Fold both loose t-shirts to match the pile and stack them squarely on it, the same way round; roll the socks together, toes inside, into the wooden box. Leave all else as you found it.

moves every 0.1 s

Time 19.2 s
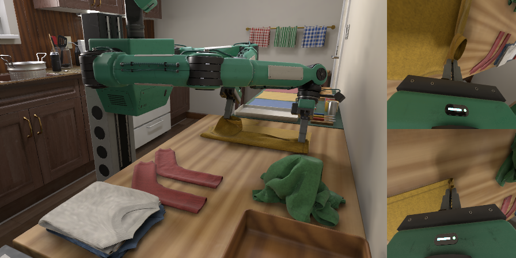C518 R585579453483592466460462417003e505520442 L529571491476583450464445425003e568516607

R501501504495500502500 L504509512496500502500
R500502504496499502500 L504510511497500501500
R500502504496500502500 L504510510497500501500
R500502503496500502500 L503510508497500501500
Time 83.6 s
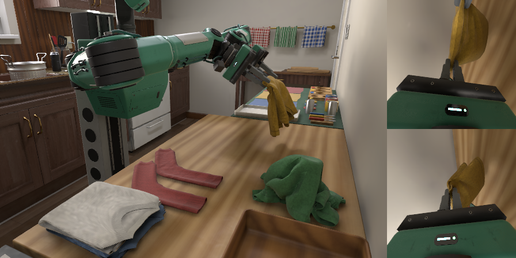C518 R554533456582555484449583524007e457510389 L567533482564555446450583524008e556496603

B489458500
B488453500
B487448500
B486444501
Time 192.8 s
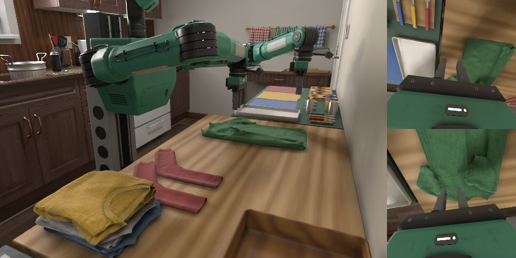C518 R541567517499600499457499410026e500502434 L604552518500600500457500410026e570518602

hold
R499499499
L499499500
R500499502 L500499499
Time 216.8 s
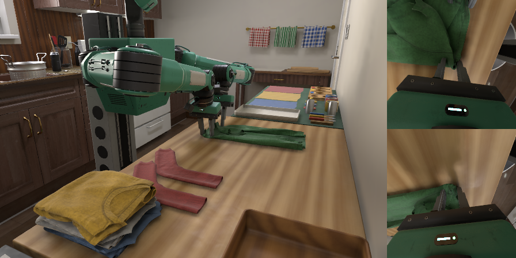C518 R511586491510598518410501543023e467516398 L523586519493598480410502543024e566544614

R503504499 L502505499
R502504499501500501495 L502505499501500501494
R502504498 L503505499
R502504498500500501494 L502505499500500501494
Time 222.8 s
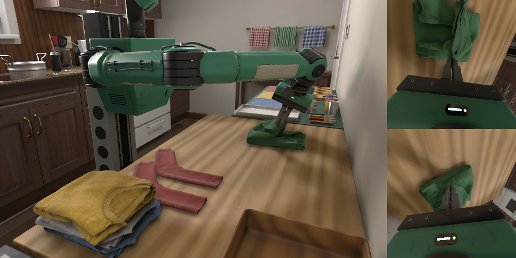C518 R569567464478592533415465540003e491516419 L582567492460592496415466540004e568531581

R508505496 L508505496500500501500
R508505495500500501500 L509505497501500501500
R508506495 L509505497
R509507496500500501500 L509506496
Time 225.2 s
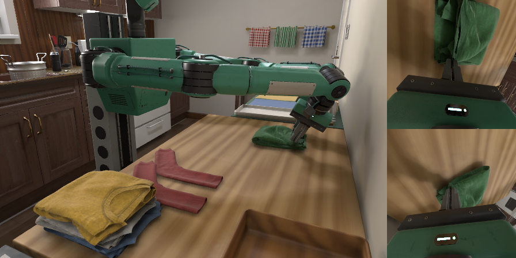C518 R581579458473590535417460539003e502523433 L594579487455589498418459540004e564533565

hold
hold
hold
hold
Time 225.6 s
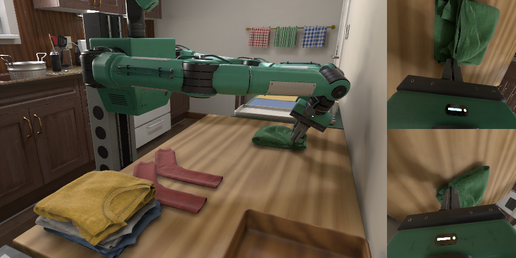C518 R581579458473590535417460539003e502523433 L594579487455589498418459540004e564533565

hold
hold
hold
hold
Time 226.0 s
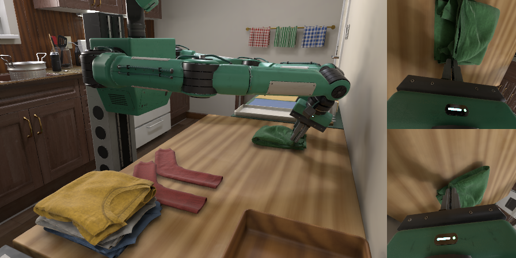C518 R581579458473590535417460539003e502523433 L594579487455589498418459540004e564533565

hold
hold
hold
hold
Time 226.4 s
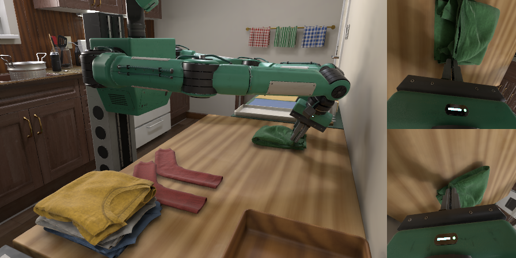C518 R581579458473590535417460539003e502523433 L594579487455589498418459540004e564533565

hold
hold
hold
hold
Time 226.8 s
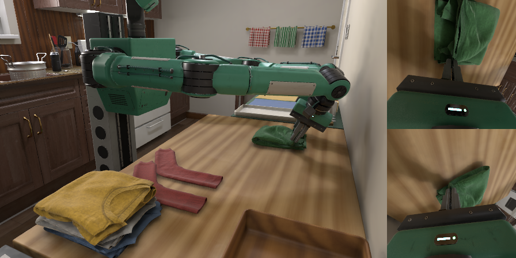C518 R581579458473590535417460539003e502523433 L594579487455589498418459540004e564533565

hold
hold
hold
hold
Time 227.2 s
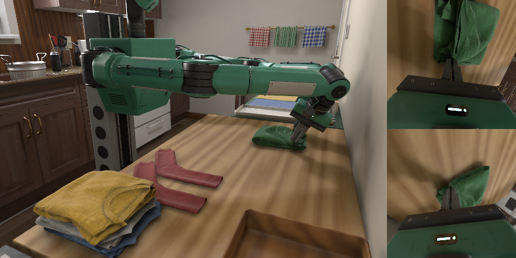C518 R581579458473590535417460539003e502523433 L594579487455589498418459540004e564533565

hold
hold
hold
hold
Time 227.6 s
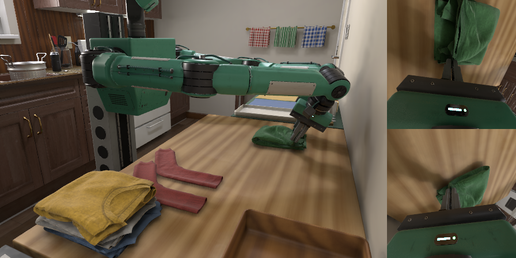C518 R581579458473590535417460539003e502523433 L594579487455589498418459540004e564533565

R499499501500500500510 L499499500500500499510
R499500500500500500507 L499499500500500499506
R499500500500500499500 L500500501
R499500500500500499505 L500500500499500499505
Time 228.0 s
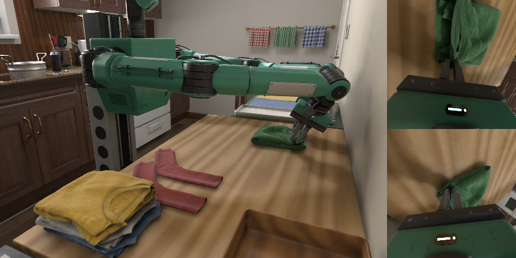C518 R581579458474590535417460539013e502524433 L594579487456590498417460540012e564533565

R500499500499500499500 L500500500
R500500500499500498500 L500500500499500498500
R502500499499500497500 L502500499499500497500
R503500498498500496500 L504500498498500496500
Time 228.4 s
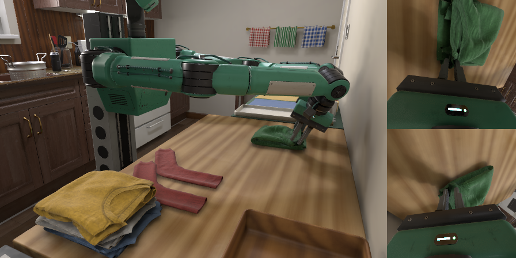C518 R582580457477591534416464540015e501523433 L595579486459591496416464540015e565534566

R505500497498500495500 L506500497498500495500
R506500496498500495503 L507500497498500495503
R508500496498500495500 L508499496498500495500
R508500496498500496503 L508500497498500496500
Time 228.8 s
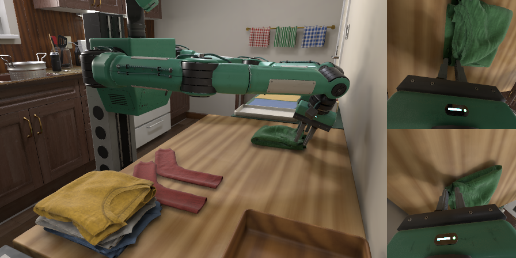C518 R586580456484594531413471541019e501523432 L599580485466594494414472541018e565533566

R508500496497500496500 L508500497497500496500
R508500496497500495500 L508500496497500495503
R506499497498500495500 L507499497498500495500
R504498497498500496503 L505498497499500496500
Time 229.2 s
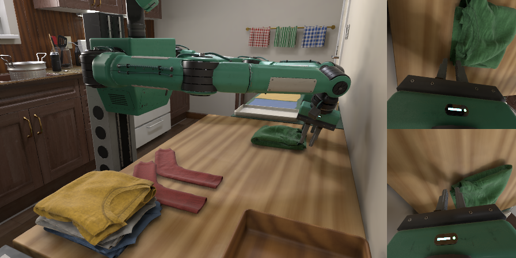C518 R590580454489595528412478542019e502522433 L603580483472595490412478542021e565532566

R504496498498500496500 L504496498498499496500e501496497
R504494498499500496500 L503494498498499496500e501494499
R503491498499500497500 L503491499498500497500
R503488499498500497500 L503488499498500497503
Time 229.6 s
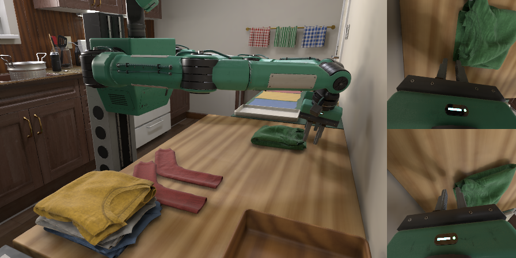C518 R592578453495597525411484542022e501520432 L605577482477597487411484542022e565530567

R502487499498500497500 L503487499499500497500
R501487499499500497505 L502487500499500497503
R497488501499500497500 L497488501499500497500
R493488503498500497504 L493488503499500497504
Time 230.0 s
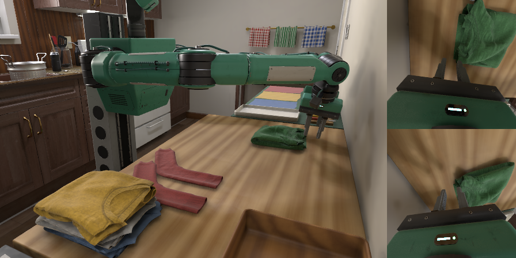C518 R592573453499597523410489543031e500517430 L605572482482597486410489542031e566528569

R491488504498500497500e493490490 L491489504498500497500
R490489504499500497503 L491489505498500497503
R491490505499500497500 L491490504499500497500
R491490504499500497503 L491490504499500497503
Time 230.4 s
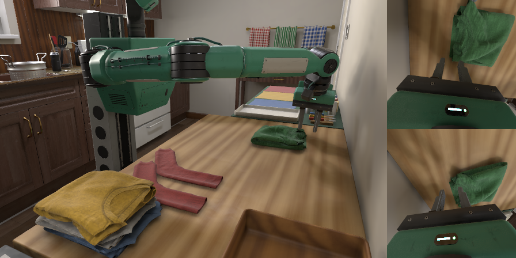C518 R589568455504598521410494543037e495513424 L602568484486598484410495543037e568527576

R491490504499500497500 L490489504499500497500
R491489504499500497503 L491489504498500497503
R491489504499500497500 L491489504498500498500
R492490504499500498500 L492491504499500498500
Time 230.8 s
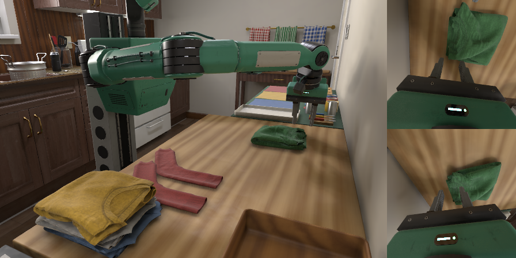C518 R585564456508598519410499543040e491509419 L598564485490598481410499543040e569526581

R494493503 L494494502
R497497501500500499500
L499499501
hold
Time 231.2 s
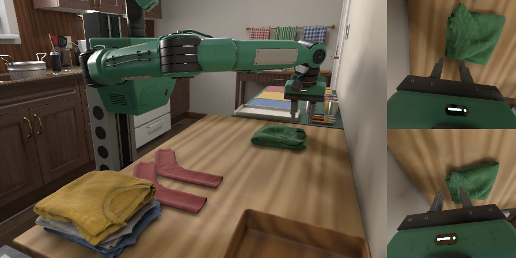C518 R584563456509598519410500543040e489508418 L597563486491598481410500543040e569525583

R498499501500500500503 L498499501500500499503
R493499504499500499500 L494499502499500498500
R487499507498500497500 L488499504498500497504e501500512
R483499510498500495500 L484499506498500496500
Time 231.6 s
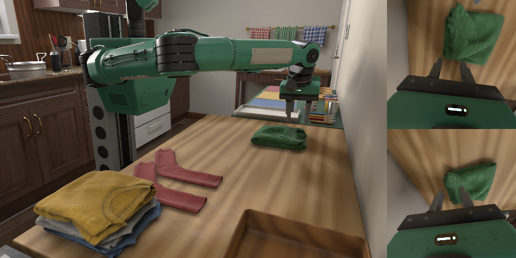C518 R582563458511598517410503543043e487508416 L595563487494598480410503543045e569525586

R481500511498500495505 L483499507498500495503
R481501511498500495500 L482501507497500494500
R480501511497500494503 L481502507497500494503
R479502512497500493500 L481502507497500494500
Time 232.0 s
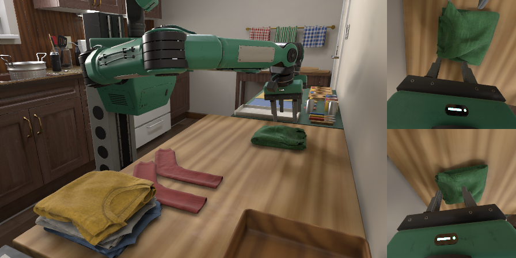C518 R574564463520597513410512543051e481506410 L588563490503597476410513542051e570527594

R479502512497500493504 L480502507497501493504
R481503510497500494500e490494493 L481503508497500493500
R482504510497500493500 L483504508497500493500
R483504509497500493500 L484504507497500493500
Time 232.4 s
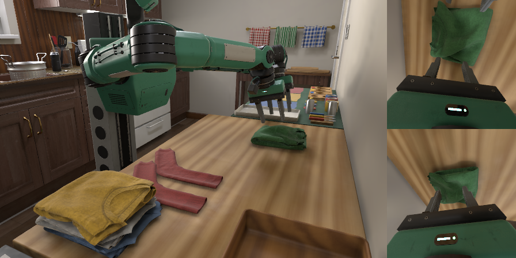C518 R564566468532594508413526542055e475503405 L579565493515594470413526541055e569528601

R484505508497500494500 L485505506497500494500
R486506506497500494500 L486507506497500494500
R487508506497500493500 L487508506497500494500
R488509506497500494500 L488509505497500494500e499502510
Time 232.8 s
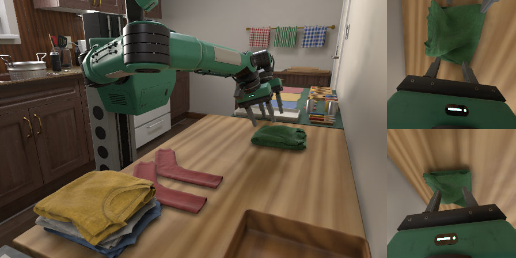C518 R558569471541591503416537540055e471503403 L573569496524591466416537540055e569531607

R489510505497500495500 L489510505497500494500e499503509
R491510503497500495500 L492509504498500495500e499506507
R492510503497500495500 L493509503498500495500e499507505
R494509503498500496500 L493508503498500496500e498509504
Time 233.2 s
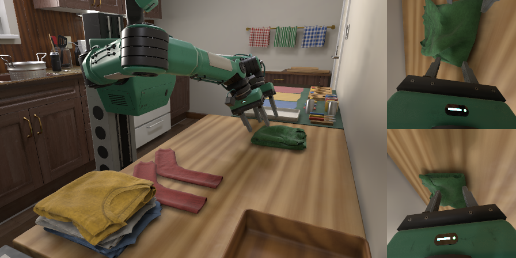C518 R555574472548588499419545538055e470505402 L570574497531587462419545538055e568532610

R495507503499500497500 L494508503499500497500e499507504
R497505501499500498500 L497505501499500498500
R499504500 L499504500
R500504500 L500504500
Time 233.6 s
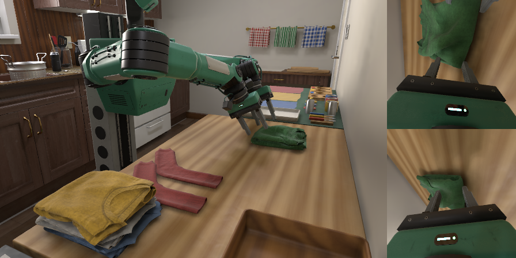C518 R554576473550586499420547538055e471506402 L569576498533586461420547537055e568534611

R500507500 L500507500
R500508500 L500508500
R500508500 L500508500
R500508500 L500508500
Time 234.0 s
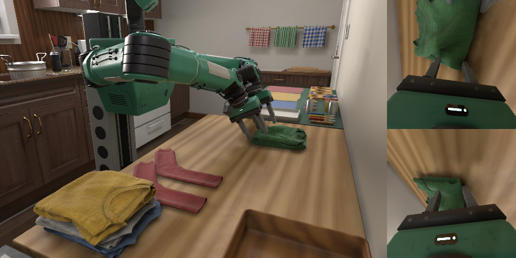C518 R555580472550587499420547538055e471509402 L569580498533586461420547538055e568536611

R500507500e503502502 L500507500
R500505500 L500505500
R500503500500500500495 L500503500500500500495
R500502499 L500502500
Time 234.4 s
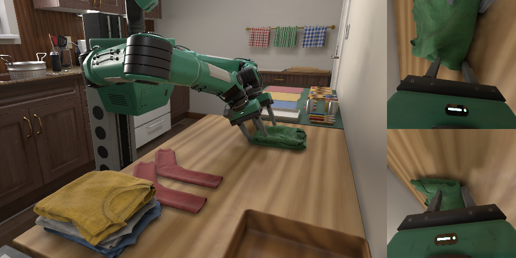C518 R555583472550587499420547538050e472509402 L569582498532586461420547538050e568538611

R500501499500500500494 L501502500500500499489
R501501499 L501501499
R502501499500500500494 L501501499500500500493
R501501499 L502501499
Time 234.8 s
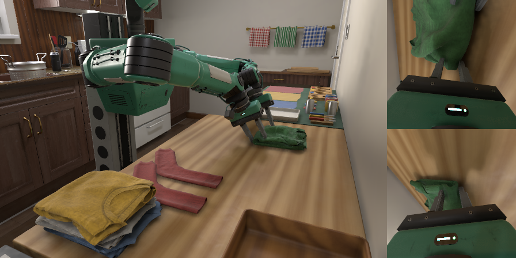C518 R556584472550587499420547538038e472510402 L570583497533586461420547538037e567538611

R501501499500500499493 L501501499500500500494
L501501499
R501500499500500500494 L501500499500500500494
R502501499 L502501499
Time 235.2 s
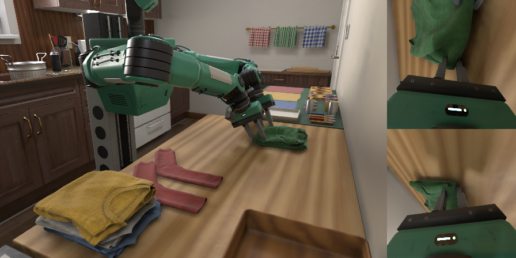C518 R557584471550586499420547538025e472511402 L571584497533586462420547538025e568538610

R502501499500500500494 L501501499500500500494
R501501499 L501501499
R501501499500500500493 L501501499499500499493
R501501499 L502501499
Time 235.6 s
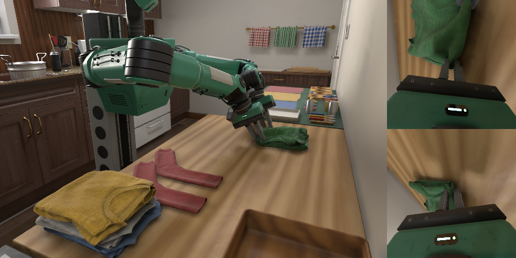C518 R557585471550586499420547538013e473511402 L572585496533586461420548538013e567539610

R502501499500500500495 L502501499500500500495
R502502499 L502501499
R501503500500500500495 L501502499
R501503500500500500495 L501502500
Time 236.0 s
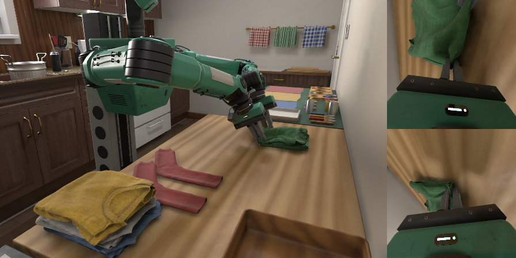C518 R558585471551586499421547538008e473511402 L573585496533586461420548538009e567539610

R501503499 L501503500
hold
hold
hold
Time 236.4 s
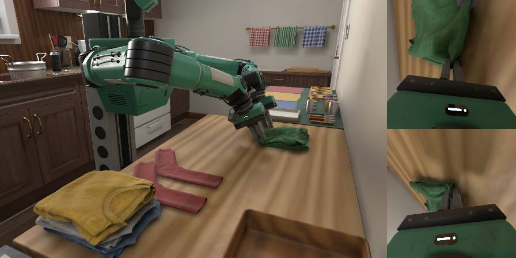C518 R559585470551586499421547538008e473512402 L573585496533586461420548537009e567539610

R500503500
hold
hold
hold
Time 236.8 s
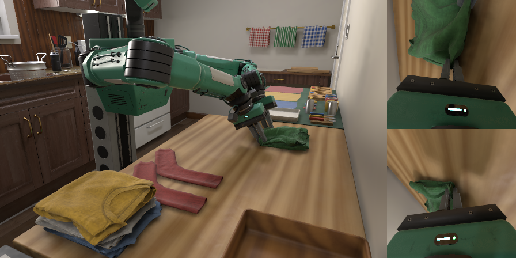C518 R559585470551586499421547538008e473512402 L573585496533586461420548537009e567539610

hold
hold
hold
hold
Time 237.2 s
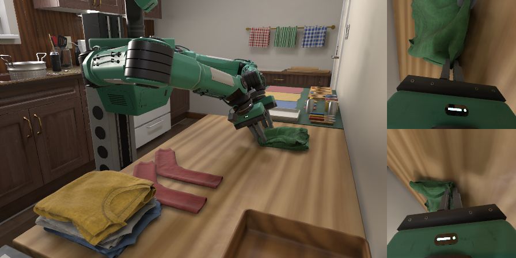C518 R559585470551586499421547538008e473512402 L573585496533586461420548538009e567539610

hold
hold
hold
hold
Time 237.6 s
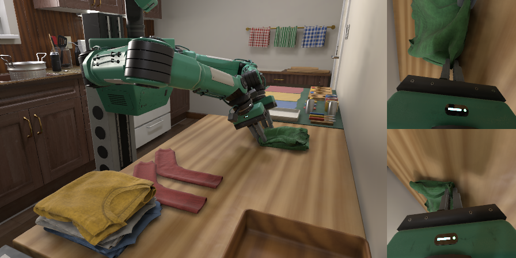C518 R559585470551586499421547538008e473512402 L573585496533586461420548538009e567539610

hold
hold
hold
hold
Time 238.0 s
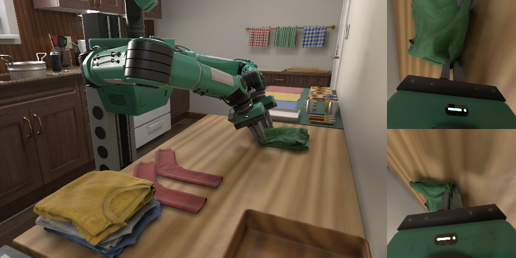C518 R559585470551586499421547538008e473512402 L573585496533586461420548538009e567539610

hold
hold
R501499499499500499500 L501499500500500498500
R501495499498500497500 L502495499499500497500
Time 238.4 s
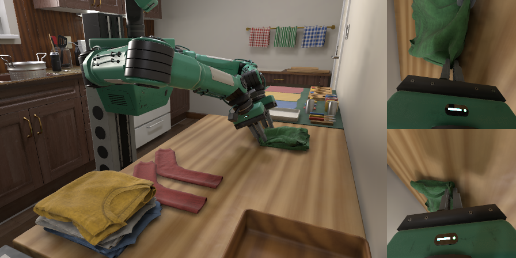C518 R559584470552585498421549538008e473512402 L573584496534585461421549537009e567539610

R501492499498500496500 L502490500498500496500
R500488500498500495500 L500487501498500495500
R500485500497500494500 L500485500498500494500
R501484499497500494500 L501484500497500494500
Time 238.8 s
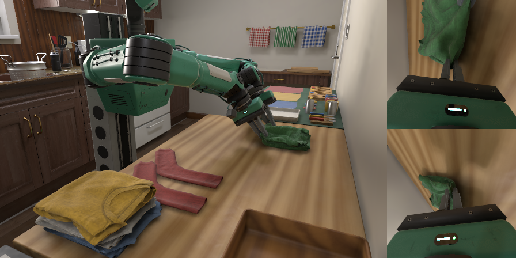C518 R560579470558581495425556535008e472510402 L574579495541581458425556536009e568538611

R501482499497500494500 L501482500497500493500
R501481499496500493500e499491501 L501481500497500493500
R501479499496500492500 L501479500496500493500
R501477499497500493500 L501477500496500493500
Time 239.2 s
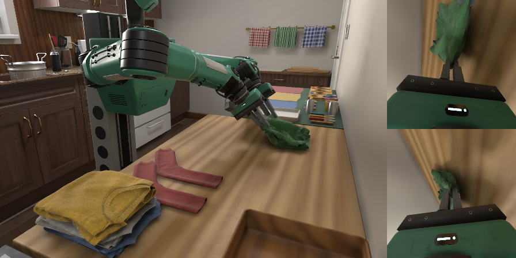C518 R561571469566574491431565532007e470506402 L575571496549574453431565532009e568535612

R501476499497500494500 L501476500498500494500
R501475498497500495500 L501475500498500495500e501488499
R501474498498500495500 L501474500498500495500e501488499
R501473499498500495500 L501473500498500495500e501487499
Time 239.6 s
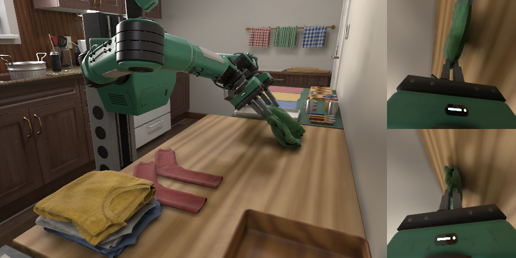C518 R561560468572569489437571530007e468502401 L576559495554568451437571530009e568530613

R501472499498500495500 L501473500498500496500
R501472499498500496500 L501472500498500496500
R501471499498500496500e496486502 L501471500498500496500
R501471499498500495500e495484502 L501471500498500496500
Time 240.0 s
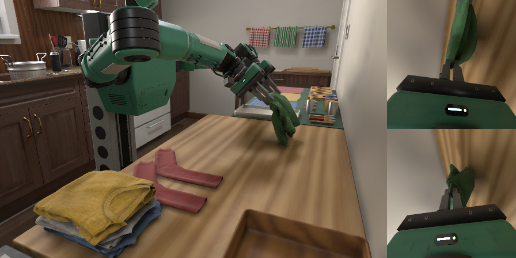C518 R562549468575564487440575528007e466496401 L576549495557564449441575528009e568525613

R500471500498500495500e495487501 L500471500498500495500
R500472499498500496500 L500472500498500495500
R500472499498500497500 L501472500498500496500
R501473499498500496500 L501473501498500497500
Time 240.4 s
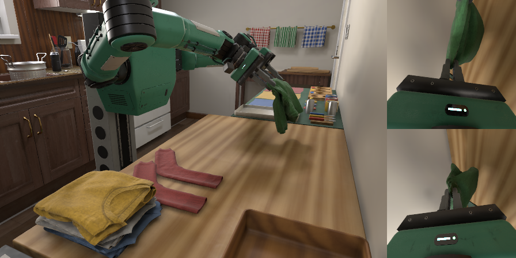C518 R563535467579559485445580526007e463491402 L577535495562558447446580526009e568520613

R500476499498500496500 L500476501499500497500
R500477500498500497500 L500477500499499497500
R500479500499500497500 L500479500499499497500
R500482500499500498500 L500482500499500498500
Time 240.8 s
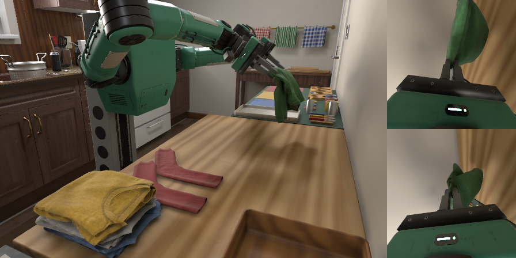C518 R563526467582555484449582524007e462487402 L577526495564555447449583524009e568515612

R499489500 L499489500
L499496501
R499499500500500499500 L500499501500500499500
Re500498501
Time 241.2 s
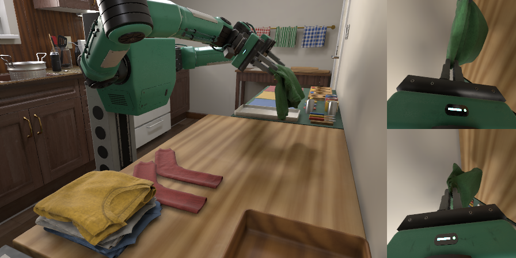C518 R563524467582555484449583524007e461486402 L578524495564555446450583524009e568514612

hold
hold
hold
hold
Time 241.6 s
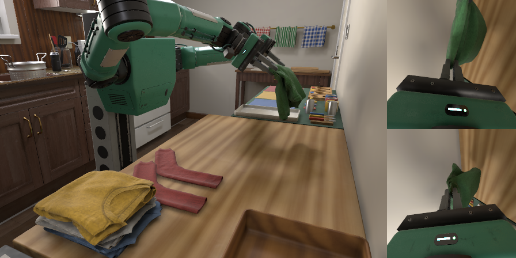C518 R563524467582555484449583524007e461485402 L578524495565554446450583524009e568514612

hold
hold
hold
hold
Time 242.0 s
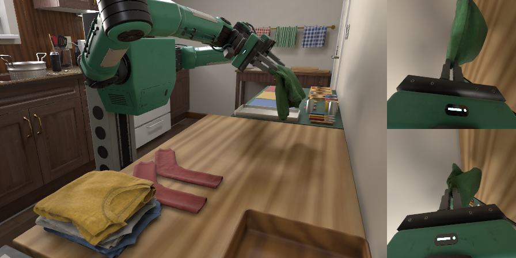C518 R563524467582555484449583524007e461485402 L578524495565554446450583524009e568514612

hold
hold
hold
hold
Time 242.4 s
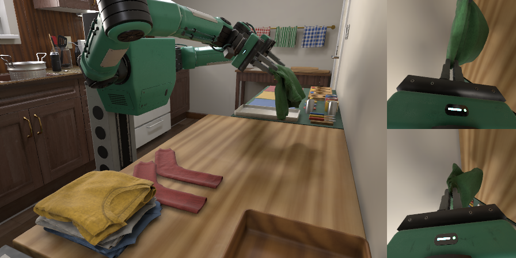C518 R563524467582555484449583524007e461485402 L578524495565554446450583524009e568514612

hold
hold
hold
hold
